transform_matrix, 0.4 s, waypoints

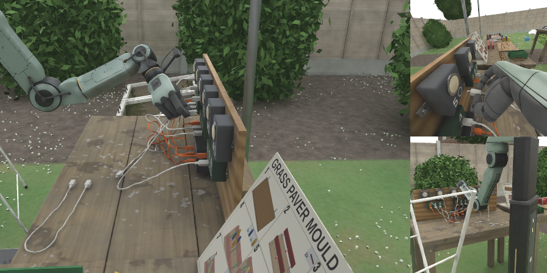R 581 -461 212, 46 -47 -75, -67 -74 5, 2, tips 24 40 128, 26 69 131, 8 54 74, -14 52 66. Base. Camera -85 -1376 613, 58 72 -38, 79 -62 3
matrix: 0.579 -0.671 0.463 0.581 -0.480 -0.740 -0.472 -0.461 0.659 0.051 -0.751 0.212; gripper: 0.002; thumb: 0.024 0.040 0.128; index: 0.026 0.069 0.131; middle: 0.008 0.054 0.074; ring: -0.014 0.052 0.066
base: 0.000 0.000 0.000

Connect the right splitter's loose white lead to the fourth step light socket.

matrix: 0.643 -0.646 0.411 0.587 -0.497 -0.760 -0.418 -0.465 0.583 0.065 -0.810 0.216; gripper: 0.001; thumb: 0.025 0.053 0.123; index: 0.027 0.057 0.124; middle: 0.008 0.054 0.075; ring: -0.014 0.052 0.067
